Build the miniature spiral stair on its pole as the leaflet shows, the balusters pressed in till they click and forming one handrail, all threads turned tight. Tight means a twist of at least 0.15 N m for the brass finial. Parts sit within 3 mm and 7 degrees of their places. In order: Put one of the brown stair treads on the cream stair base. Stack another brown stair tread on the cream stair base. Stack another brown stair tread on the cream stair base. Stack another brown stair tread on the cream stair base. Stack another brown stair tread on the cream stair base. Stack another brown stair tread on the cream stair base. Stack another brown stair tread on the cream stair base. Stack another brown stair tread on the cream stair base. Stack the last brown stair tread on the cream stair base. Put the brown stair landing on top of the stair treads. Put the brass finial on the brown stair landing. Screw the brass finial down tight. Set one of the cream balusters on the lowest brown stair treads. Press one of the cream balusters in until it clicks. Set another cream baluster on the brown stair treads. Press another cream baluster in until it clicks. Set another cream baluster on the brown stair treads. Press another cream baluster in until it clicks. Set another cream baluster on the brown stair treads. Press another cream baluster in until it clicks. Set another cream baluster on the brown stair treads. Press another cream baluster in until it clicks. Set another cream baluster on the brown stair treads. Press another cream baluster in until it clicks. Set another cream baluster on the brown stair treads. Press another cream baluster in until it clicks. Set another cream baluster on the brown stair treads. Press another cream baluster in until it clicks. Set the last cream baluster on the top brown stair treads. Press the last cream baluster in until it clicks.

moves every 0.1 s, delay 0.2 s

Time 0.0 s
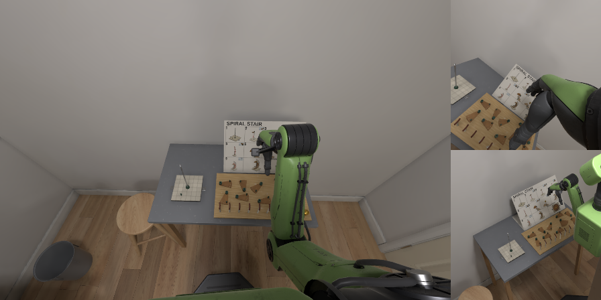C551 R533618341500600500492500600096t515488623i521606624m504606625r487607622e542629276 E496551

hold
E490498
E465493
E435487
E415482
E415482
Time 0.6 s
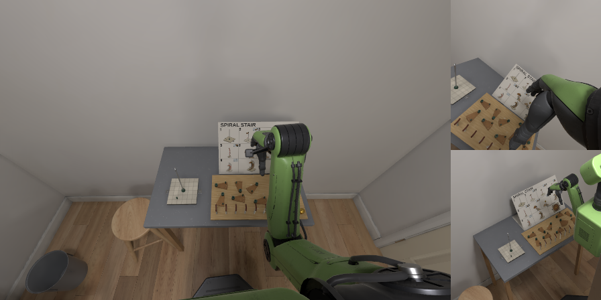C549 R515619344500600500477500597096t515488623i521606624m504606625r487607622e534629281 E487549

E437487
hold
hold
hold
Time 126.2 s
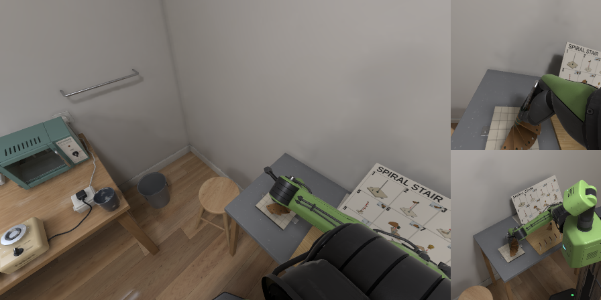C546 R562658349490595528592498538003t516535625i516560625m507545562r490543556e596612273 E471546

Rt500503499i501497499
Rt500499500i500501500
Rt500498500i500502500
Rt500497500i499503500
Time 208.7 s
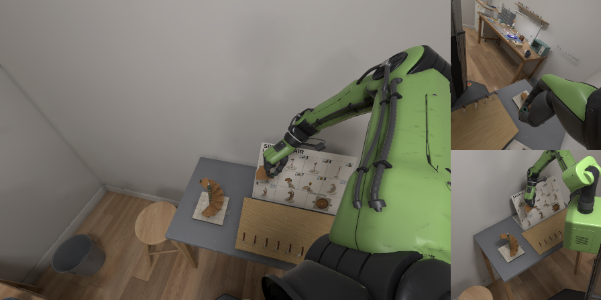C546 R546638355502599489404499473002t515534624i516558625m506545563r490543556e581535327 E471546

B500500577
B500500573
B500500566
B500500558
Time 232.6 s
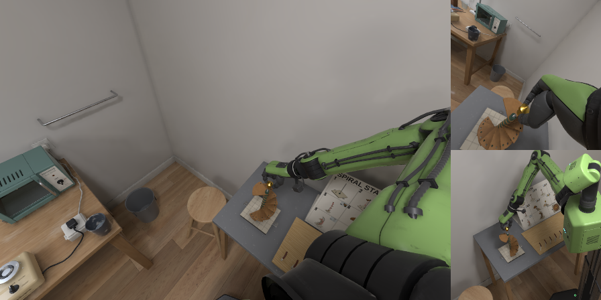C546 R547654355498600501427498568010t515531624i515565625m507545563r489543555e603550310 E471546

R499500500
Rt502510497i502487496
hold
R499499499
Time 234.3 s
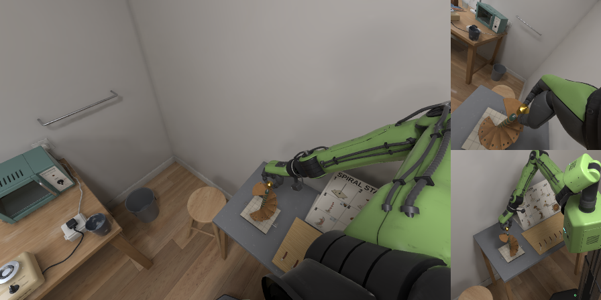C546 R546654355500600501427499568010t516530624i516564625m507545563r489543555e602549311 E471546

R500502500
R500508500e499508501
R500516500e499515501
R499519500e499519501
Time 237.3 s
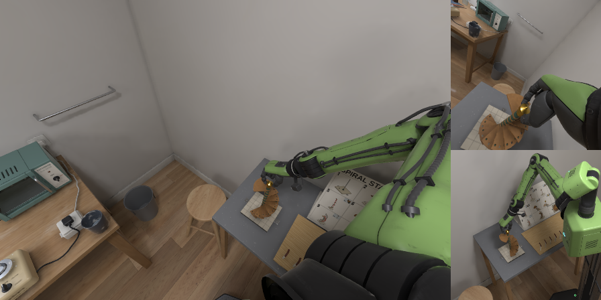C546 R547654355499600501427499568009t511530625i519564625m507545569r489542561e602549311 E471546

Rt502496500i499503500
Rt501495500i499504500
Rt497497500i503503500
Rt491500500i509500500
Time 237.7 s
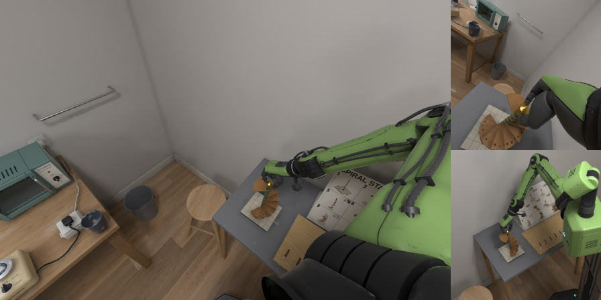C546 R547654355499600501427499568013t515527624i516566625m507545569r489542562e602549311 E471546

Rt486505500i513496500
Rt486507500i513493500
Rt493508500i507493500
Rt501509499i500491498
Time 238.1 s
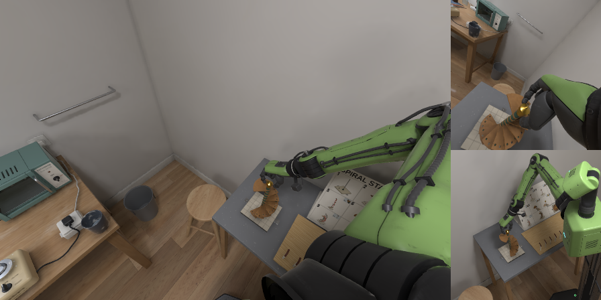C546 R546654355499600501427499568011t502529625i528565625m507545569r489542562e602549311 E471546

Rt507511499i494490497
Rt508510499i494490497
Rt508505500i495493498
Ri495493498
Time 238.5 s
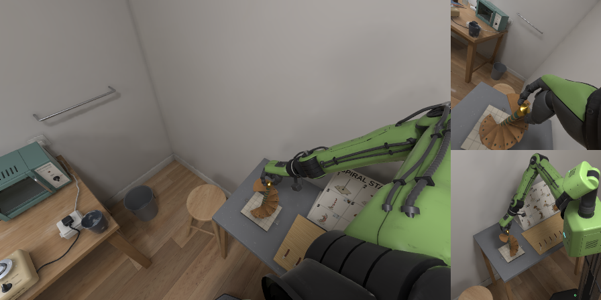C546 R546653355499600501427499568001t502536624i528559625m507545569r489542562e602549311 E471546

Rt509505499i494494498
Rt510505498i494494497
Rt511506498i494493497
Rt511507498i494493497
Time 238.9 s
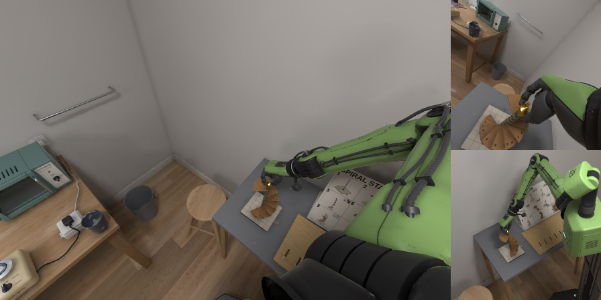C546 R546653355499600501427499568005t504533625i525561625m507545569r489542562e602549312 E471546

Rt510508497i494492497
Rt509509497
hold
Rt502498500i498502500
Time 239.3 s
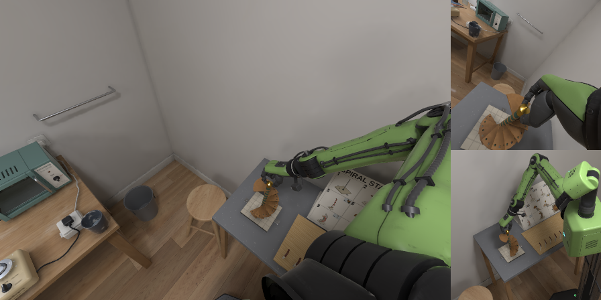C546 R547654355499600501427499568010t513530625i517564625m507545569r489542562e602549311 E471546

Rt501495500i499505500
Rt499496500i501504500
Rt494498500i507502500
Rt488502500i512497500
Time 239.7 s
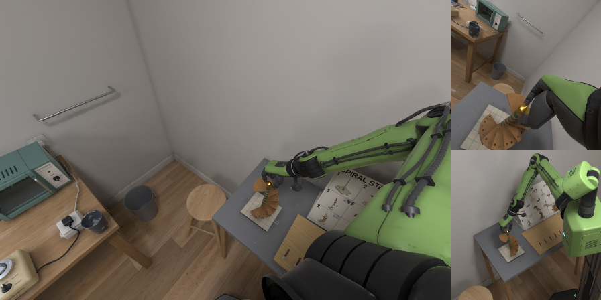C546 R546654355499600501427499568014t515527625i515567625m507545569r489542562e602549311 E471546

Rt486506500i514494500
Rt490508500i509493500
Rt497509500i502492499
Rt505510499i496490498
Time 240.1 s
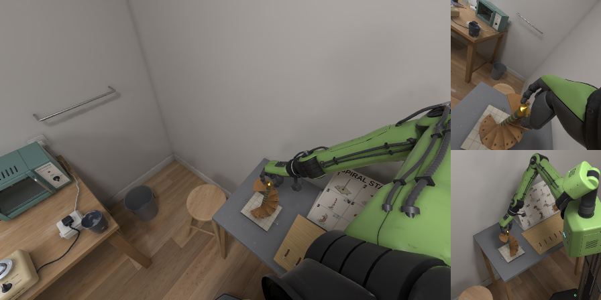C546 R546654355499600501427499568011t502529625i529564625m507545569r489542562e602549311 E471546

Rt508511498i494489497
Rt509506499i495492498
Ri495493498
Rt509505499i495494497
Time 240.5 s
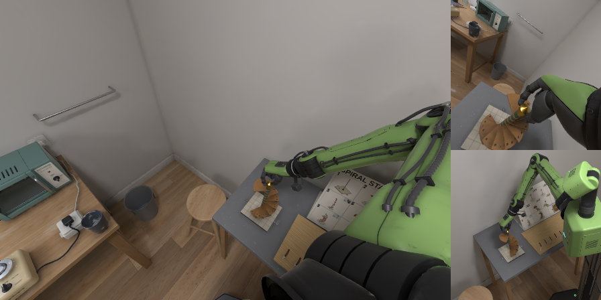C546 R547653355499600501427499568001t502536624i529559625m507545569r489542562e602549311 E471546

Rt509505499i494493497
Rt511506498i494493497
Rt511506498i494493497
Rt511508498i494492497
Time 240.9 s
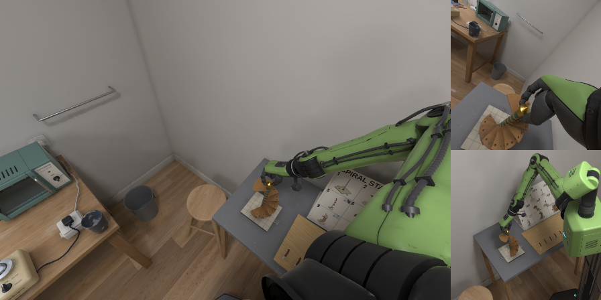C546 R546653355499600501427499568005t505533625i525562625m507545569r489542562e602549311 E471546

Rt510509497i495491497
hold
Rt503499499i497501499
Rt502496500i499504500
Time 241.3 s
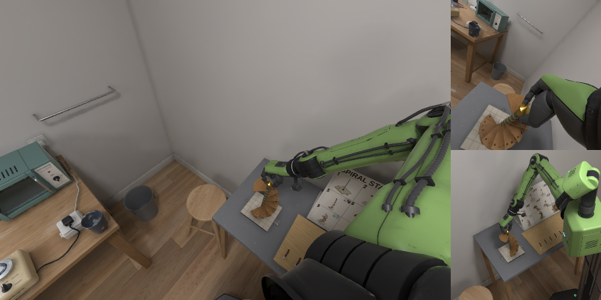C546 R547654355499600501427499568010t514530625i516564625m507545569r489542562e602549311 E471546

Rt501495500i500504500
Rt496497500i504503500
Rt490501500i510499500
Rt485505500i513495500
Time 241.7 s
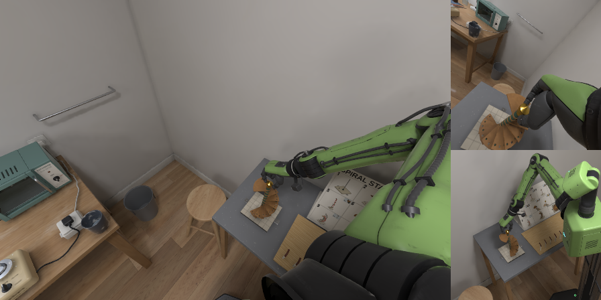C546 R546653355499600501427499568016t515526624i516568625m507545569r489542562e602549312 E471546

Rt487507500i512493500
Rt494508499i505492499
Rt503510499i499491498
Rt508511499i494490498
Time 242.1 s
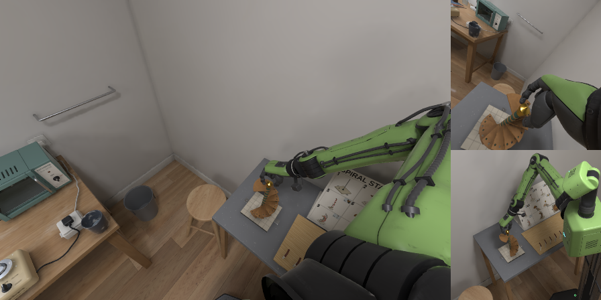C546 R546654355499600501427499568007t499531624i531562625m507545569r489542562e602549311 E471546

Rt509507500
Rt508505500
Rt509505499i496493497
Rt510505499i495494497
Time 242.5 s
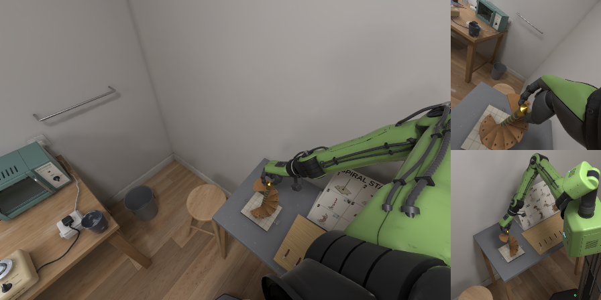C546 R546653355499600501427499568002t502535624i528559625m507545569r489542562e602549312 E471546

Ri493494497
Rt511506498i493493497
Rt511507498i494492497
Rt510508497i495491497
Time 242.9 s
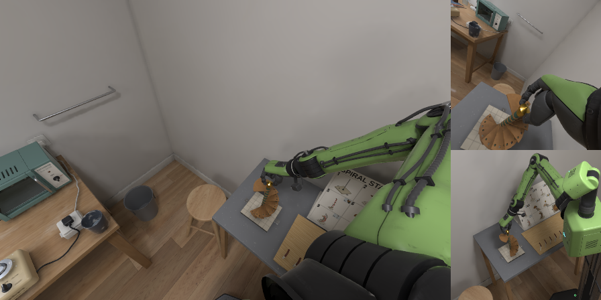C546 R546653355499600501427499568006t506532625i523562625m507545569r489542562e602549311 E471546

Rt509509497i496491497
Rt504499500i496500500
Rt503497500i499503500
Rt502495500i500505500
